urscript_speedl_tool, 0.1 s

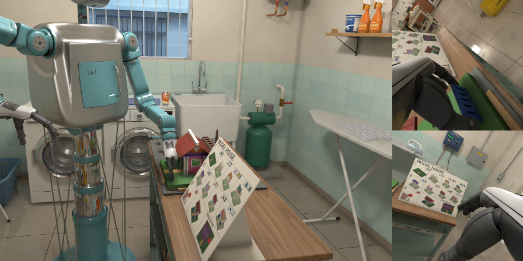R -467 319 985, 33 92 21, 94 -30 -18, 96, tips 15 -12 123, 21 106 124, 4 106 125. L -87 579 1369, 13 99 3, -21 0 98, 44, tips 15 -7 125, 15 -87 126, 6 -45 63. Base. Camera 1450, 1 27 96, 100 -4 0

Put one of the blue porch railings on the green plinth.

speedl(in_tool([0.000, 0.000, 0.000, 0.00, 0.00, 0.00]), a=5) # right
rq_move(0) # right
set_thumb([0.000, 0.000, 0.000]) # right
set_index([0.000, 0.000, 0.000]) # right
set_middle([0.000, 0.000, 0.000]) # right
speedl(in_tool([0.002, -0.001, 0.015, 0.00, 0.00, 0.00]), a=5) # left
rq_move(179) # left
set_thumb([0.000, 0.000, 0.000]) # left
set_index([0.000, 0.000, 0.000]) # left
set_middle([0.000, 0.000, 0.000]) # left
set_base([0.000, 0.000, 0.00])
